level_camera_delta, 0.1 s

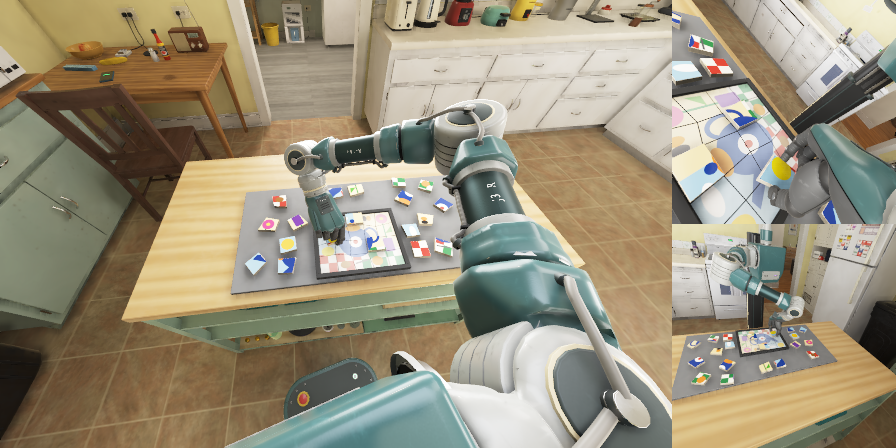R -8 520 337, 1 100 0, 47 -1 -88, 21, tips 15 22 124, 16 72 125, 6 45 62, -10 43 56, -22 42 51. Base. Camera 578, 0 81 58, 100 0 0

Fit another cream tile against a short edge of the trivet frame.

R485509480500524501485t500509498i500492498m500500500r500500500l501500500 B500500500
